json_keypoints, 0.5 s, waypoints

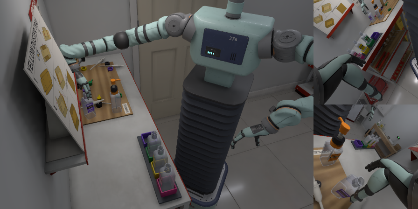R 365 -571 174, 0 0 -100, 38 93 0, 80, tips 13 -6 104, 18 85 105, 4 87 105. L 336 209 183, 0 0 -100, -50 87 0, 81, tips 13 10 103, 18 -89 104, 3 -90 105. Base. Camera 1014 160 879, -68 -34 -65, -46 89 1
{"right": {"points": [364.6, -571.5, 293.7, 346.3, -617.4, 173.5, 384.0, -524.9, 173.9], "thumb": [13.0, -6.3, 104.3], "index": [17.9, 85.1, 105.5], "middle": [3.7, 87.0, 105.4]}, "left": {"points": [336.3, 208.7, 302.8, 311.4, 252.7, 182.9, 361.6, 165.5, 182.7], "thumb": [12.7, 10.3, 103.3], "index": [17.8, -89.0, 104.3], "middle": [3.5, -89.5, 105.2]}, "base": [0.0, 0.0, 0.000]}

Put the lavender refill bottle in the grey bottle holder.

{"right": {"points": [363.7, -572.2, 235.0, 348.4, -610.5, 114.8, 379.9, -533.3, 115.1], "thumb": [13.1, 3.2, 104.7], "index": [17.8, 77.9, 105.9], "middle": [3.8, 77.7, 105.4]}, "left": {"points": [336.6, 208.4, 302.4, 311.8, 252.4, 182.5, 361.9, 165.2, 182.4]}}
